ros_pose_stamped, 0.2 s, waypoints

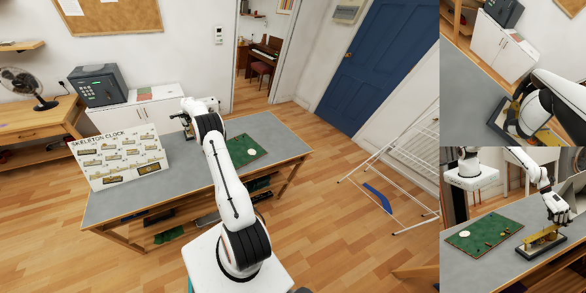R 894 -119 84, 0 -1 -100, 100 -5 0, 14, tips 24 42 155, 24 93 157, 9 62 105, -14 57 94, -30 55 84. Camera 12 114 783, 60 -36 -72, -52 -86 0
pose: {position: {x: 0.8944, y: -0.1186, z: 0.0844}, orientation: {x: 0.724, y: 0.690, z: -0.005, w: 0.005}}
gripper: {position: 0.0139}
thumb: {thumb_x: 0.0243, thumb_y: 0.0421, thumb_z: 0.1548}
index: {index_x: 0.0243, index_y: 0.0931, index_z: 0.1570}
middle: {middle_x: 0.0092, middle_y: 0.0615, middle_z: 0.1052}
ring: {ring_x: -0.0141, ring_y: 0.0573, ring_z: 0.0938}
little: {little_x: -0.0303, little_y: 0.0553, little_z: 0.0843}

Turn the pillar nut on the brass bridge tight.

pose: {position: {x: 0.8958, y: -0.1196, z: 0.0849}, orientation: {x: 0.664, y: 0.748, z: 0.003, w: 0.003}}
gripper: {position: 0.0136}
thumb: {thumb_x: 0.0242, thumb_y: 0.0424, thumb_z: 0.1547}
index: {index_x: 0.0241, index_y: 0.0933, index_z: 0.1562}
middle: {middle_x: 0.0092, middle_y: 0.0616, middle_z: 0.1054}
ring: {ring_x: -0.0143, ring_y: 0.0574, ring_z: 0.0934}
little: {little_x: -0.0292, little_y: 0.0545, little_z: 0.0836}
